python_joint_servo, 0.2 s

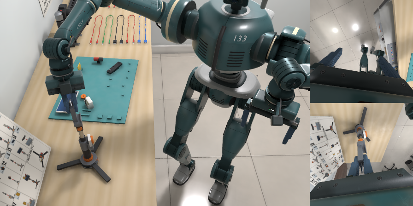R joints -50 143 35 70 -41 67 142, 582 -316 323, 17 19 -97, -74 67 0, 13. L joints 129 57 -107 112 -65 98 -127, 387 253 372, 0 0 -100, 0 -100 0, 110. Torso joints 394. Base. Camera 1003 269 1025, -59 -37 -71, -53 85 0
right.servo_j([-0.868, 2.498, 0.608, 1.213, -0.718, 1.167, 2.481])
right.gripper.move(0.013)
left.servo_j([2.259, 0.999, -1.866, 1.954, -1.126, 1.709, -2.210])
left.gripper.move(0.110)
torso.move(0.394)
base.move(0.000, 0.000, 0.000)

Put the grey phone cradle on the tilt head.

right.servo_j([-0.870, 2.492, 0.604, 1.226, -0.721, 1.153, 2.482])
right.gripper.move(0.000)
